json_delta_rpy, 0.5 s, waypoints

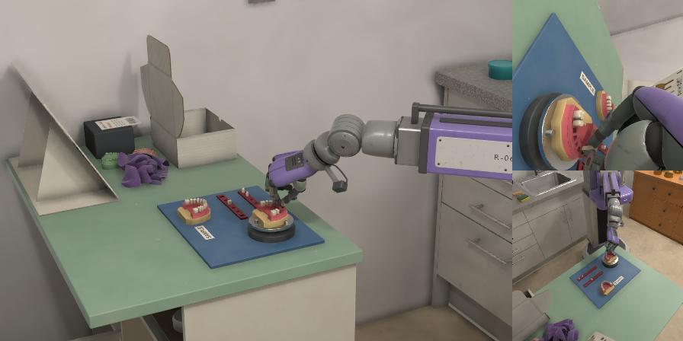R 622 -314 84, -1 -55 -83, 100 -8 3, 0, tips 15 41 121, 19 59 121, 6 37 87, -8 32 78, -18 32 70. Base. Camera 889 1336 812, -12 -92 -37, -99 14 -2

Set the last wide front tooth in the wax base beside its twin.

{"arm": {"position": {"x": 0.4, "y": -0.9, "z": -4.9}, "rotation": {"roll": 0.0, "pitch": 0.2, "yaw": 0.2}, "thumb": {"thumb_x": 0.0, "thumb_y": 7.6, "thumb_z": -2.9}, "index": {"index_x": 0.2, "index_y": -3.3, "index_z": -0.9}, "middle": {"middle_x": 0.1, "middle_y": -1.1, "middle_z": -0.2}, "ring": {"ring_x": -0.1, "ring_y": 0.0, "ring_z": -0.4}, "little": {"little_x": 0.1, "little_y": 0.3, "little_z": -0.4}}, "base": {"forward": -0.2, "left": 0.1, "turn_left": 0.0}}
